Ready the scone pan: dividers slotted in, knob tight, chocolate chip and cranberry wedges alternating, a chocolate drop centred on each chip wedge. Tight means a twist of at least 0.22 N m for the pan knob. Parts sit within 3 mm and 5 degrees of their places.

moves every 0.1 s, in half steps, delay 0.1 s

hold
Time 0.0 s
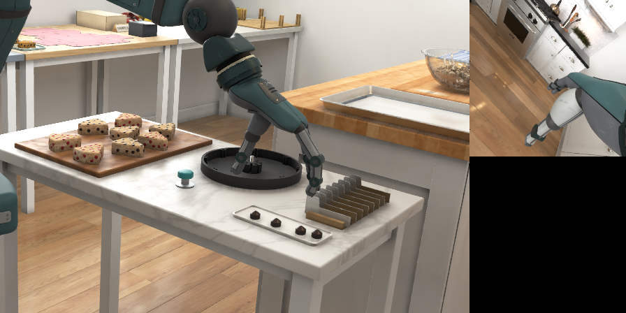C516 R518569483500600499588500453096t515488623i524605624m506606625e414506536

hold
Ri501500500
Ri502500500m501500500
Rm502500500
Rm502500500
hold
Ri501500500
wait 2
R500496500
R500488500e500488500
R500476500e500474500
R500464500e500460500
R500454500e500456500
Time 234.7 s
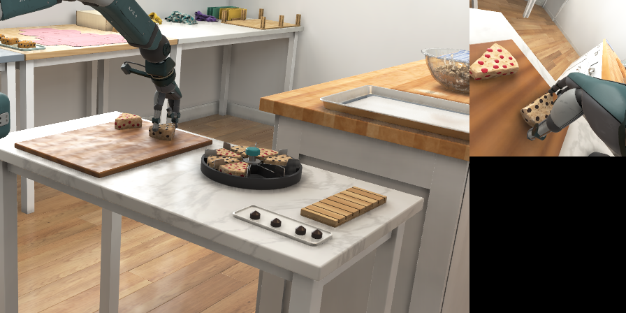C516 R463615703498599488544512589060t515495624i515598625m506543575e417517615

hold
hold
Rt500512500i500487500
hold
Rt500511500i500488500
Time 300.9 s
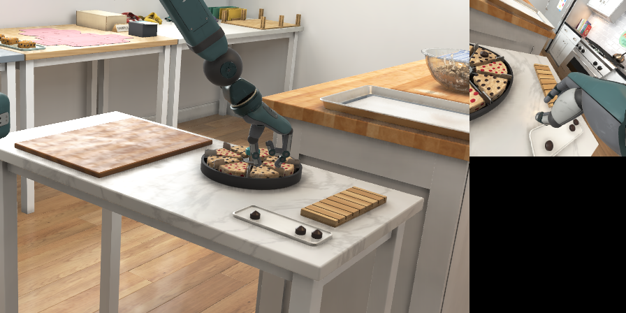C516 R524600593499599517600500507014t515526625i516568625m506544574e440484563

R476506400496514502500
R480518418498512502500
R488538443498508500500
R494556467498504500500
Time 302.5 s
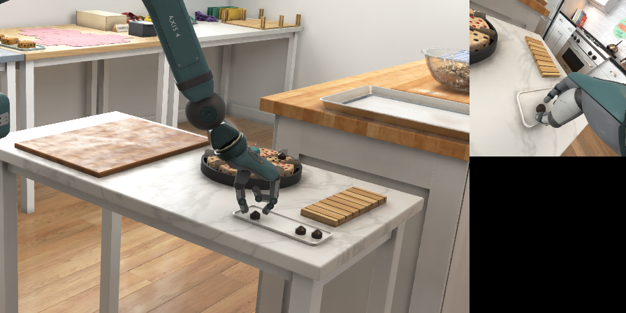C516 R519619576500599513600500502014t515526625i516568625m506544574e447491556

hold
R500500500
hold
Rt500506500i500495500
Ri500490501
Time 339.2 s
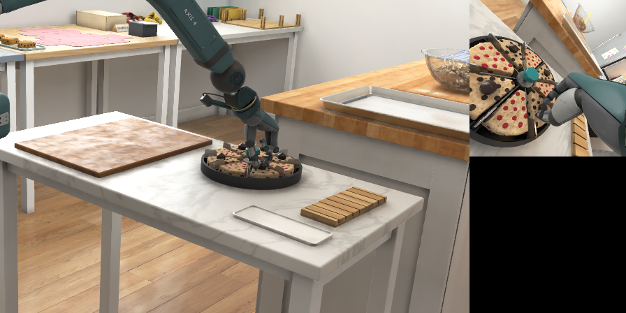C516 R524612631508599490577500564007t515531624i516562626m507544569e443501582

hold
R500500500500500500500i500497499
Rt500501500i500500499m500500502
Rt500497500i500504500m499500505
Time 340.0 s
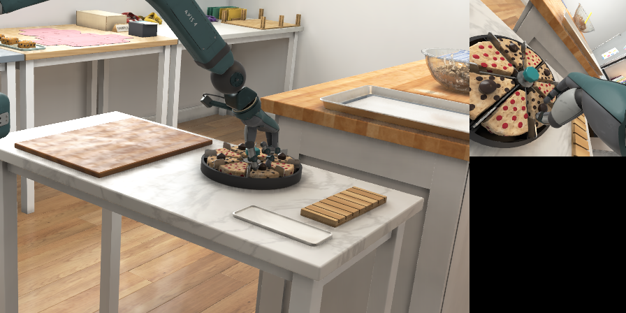C516 R524612631508599490577500564014t515526624i516567625m506544574e443502582

hold
R500492500
R500480500
R502466496
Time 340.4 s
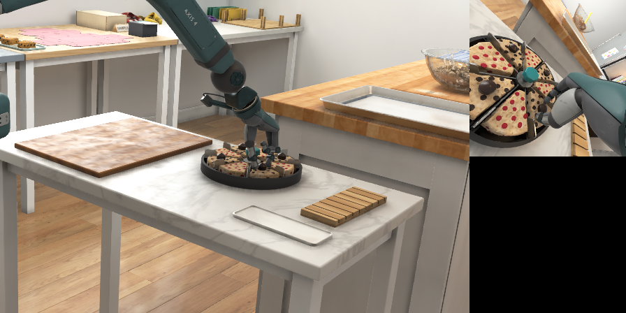C516 R524611631508599490577500564014t515526624i516567625m506544574e443501582

R507454490
R509458489498500498500
hold
R502496498500500500500
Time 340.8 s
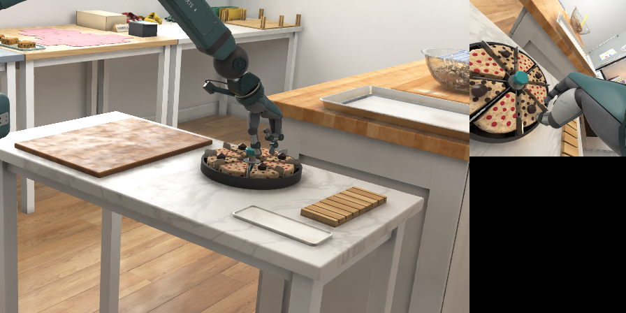C516 R526603630509599490577500564014t515526624i516567625m506544574e441497580

hold
hold
R488470493502504502500t500488500i499512500
R477440484506508504500t500482500i499518500
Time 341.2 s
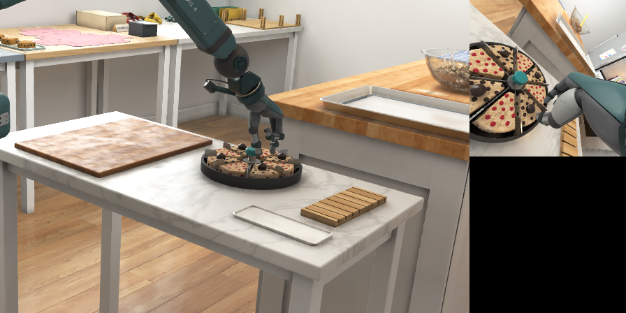C516 R526603630508599490577500564015t515526624i516567625m506544574e441496579

R464424475508514505500
R456430471510516507500i500509500
R450434468509518509500
R452438468509518509500
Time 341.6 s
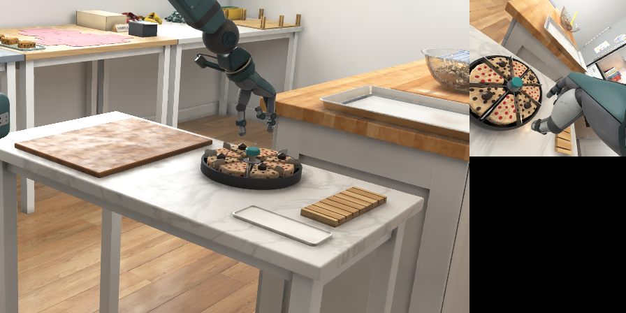C516 R518589625504600495583499556040t515509624i515585626m506544574e434484575

R468460477506512506500
hold
R500500500
R502500500500500500500
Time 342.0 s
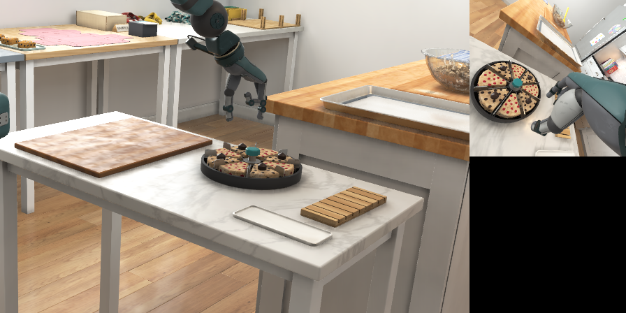C516 R512582621500600499587500550041t515508624i515585626m506544574e428475571

R500498500
R500500500
hold
hold
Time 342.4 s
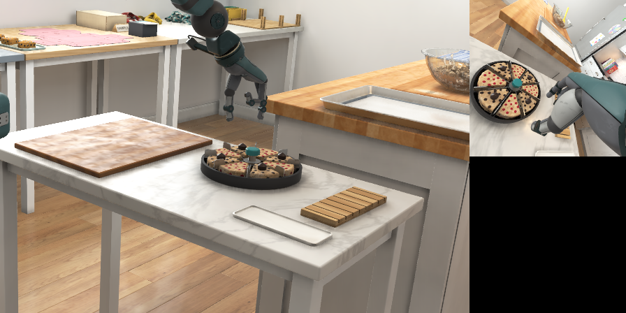C516 R512582621501600499587500550041t515508624i515585626m506544574e428475571

hold
hold
hold
hold
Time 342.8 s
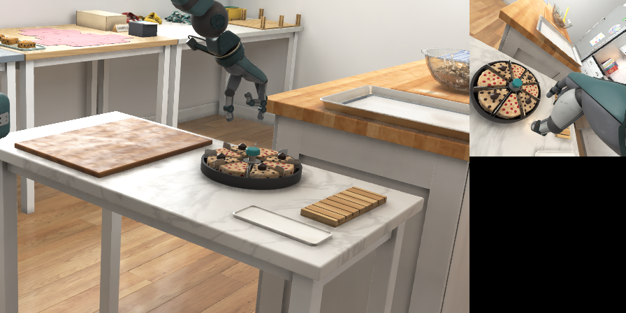C516 R512582621501600499587500550041t515508624i515585626m506544574e428475571

hold
hold
hold
hold
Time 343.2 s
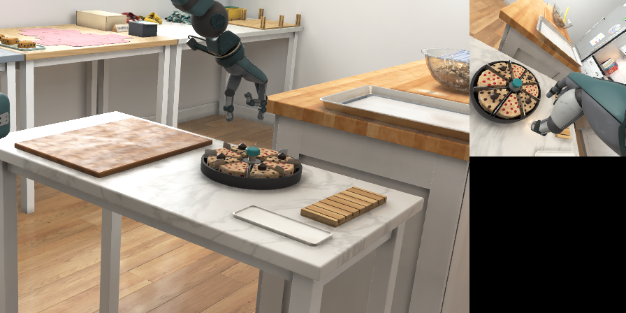C516 R512582621501600499587500550041t515508624i515585626m506544574e428475571

done
